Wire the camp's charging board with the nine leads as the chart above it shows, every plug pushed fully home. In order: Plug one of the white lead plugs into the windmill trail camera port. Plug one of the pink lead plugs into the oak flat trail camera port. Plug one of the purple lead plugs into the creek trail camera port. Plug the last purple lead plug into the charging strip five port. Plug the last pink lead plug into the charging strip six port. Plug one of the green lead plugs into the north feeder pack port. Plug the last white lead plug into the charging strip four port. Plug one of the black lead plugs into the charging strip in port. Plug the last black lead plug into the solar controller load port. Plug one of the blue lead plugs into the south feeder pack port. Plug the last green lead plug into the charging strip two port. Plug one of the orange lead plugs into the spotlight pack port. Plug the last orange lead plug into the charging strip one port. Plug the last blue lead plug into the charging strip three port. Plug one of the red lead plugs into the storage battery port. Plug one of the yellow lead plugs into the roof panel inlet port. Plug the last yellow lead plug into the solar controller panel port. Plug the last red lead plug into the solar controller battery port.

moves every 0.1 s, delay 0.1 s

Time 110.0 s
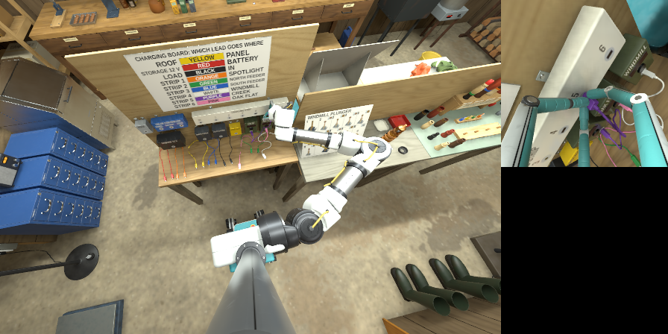C568 R528700421487570570513571431005t500502691i513503697m489505697e615645324

R498499498t500501500i500501500m500501500
Rt500500499i501501500m499501500
Rt500499500i501501500m499501500
R499499498t500497500i501501500m498501500
Rt500497501i501502500
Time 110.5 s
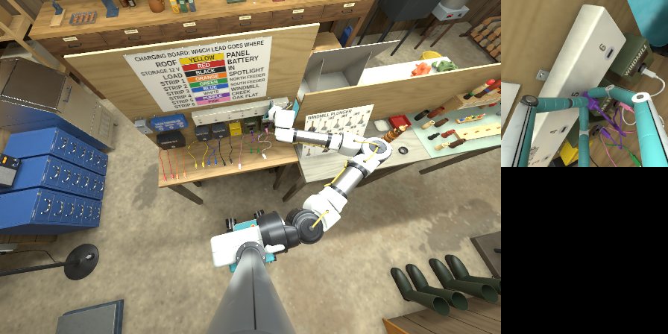C568 R528700419486570570513572431010t500499692i517505698m487507697e616645323

hold
Rt500499500m501500500
R500496496m501500500
R500492493t500485507i501504502m497503503
R497486486498503503500t500483508i499504502m497503503
R491482480495507507500
R479479474490514515500e494487504
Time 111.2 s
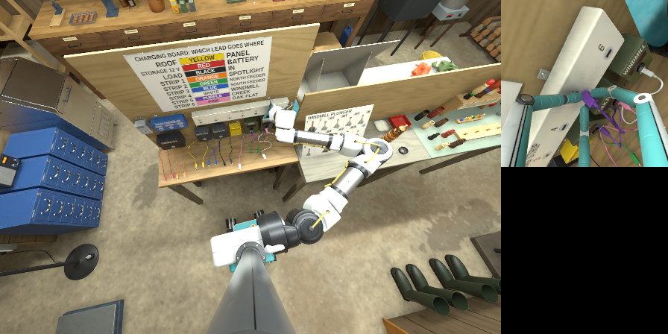C568 R528698418486570570512571431023t500485698i518509699m484509700e617645322

R466479469484522522500m500500499e488482511
R454482467478531529500
R445488465472539534500
R441496465469546534500
R442503466466550531500e459487531
